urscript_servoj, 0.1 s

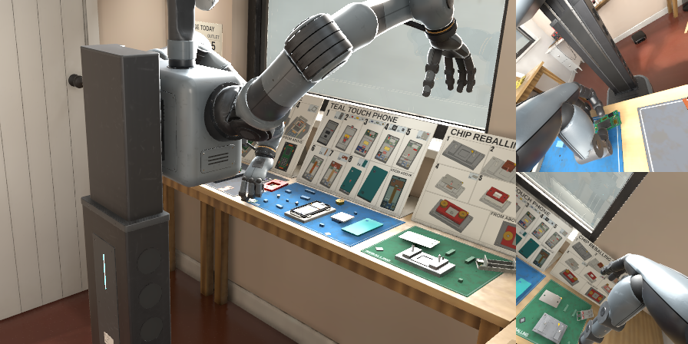R joints 51 133 -31 117 121 -62 18, 466 -421 437, 1 0 -100, 100 0 1, 96, tips 17 -13 122, 29 106 123, 6 107 125, -18 107 121. L joints 92 54 -116 105 137 -59 -116, 408 150 3, 1 1 -100, 90 44 1, 9, tips 17 -28 107, 26 -64 109, 6 -44 75, -13 -40 67. Torso joints 643. Base. Camera -720 -1128 667, 63 70 -32, 75 -66 3
servoj([0.8879, 2.3132, -0.5422, 2.0503, 2.1109, -1.0737, 0.3109]) # right
rq_move(0) # right
set_thumb([0.017, -0.013, 0.122]) # right
set_index([0.029, 0.106, 0.123]) # right
set_middle([0.006, 0.107, 0.125]) # right
set_ring([-0.018, 0.107, 0.121]) # right
servoj([1.6142, 0.9424, -2.0171, 1.8335, 2.3991, -1.0263, -2.0176]) # left
rq_move(230) # left
set_thumb([0.017, -0.028, 0.107]) # left
set_index([0.026, -0.064, 0.109]) # left
set_middle([0.006, -0.044, 0.075]) # left
set_ring([-0.013, -0.040, 0.067]) # left
set_torso([0.643])
set_base([0.000, 0.000, 0.0000])

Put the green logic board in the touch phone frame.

servoj([1.6092, 0.9394, -2.0168, 1.8302, 2.3967, -1.0242, -2.0187]) # left
rq_move(229) # left
set_thumb([0.017, -0.029, 0.108]) # left
set_index([0.025, -0.065, 0.109]) # left
set_ring([-0.013, -0.039, 0.067]) # left
set_base([0.000, 0.000, -0.0001])
